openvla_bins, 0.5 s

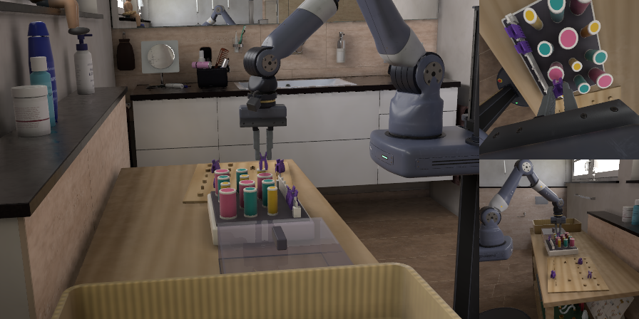R 58 -12 1410, 2 97 24, -100 3 -1, 17. Base. Camera 1256, -3 -97 -23

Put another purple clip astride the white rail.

168 146 88 126 115 124 28 128 128 128
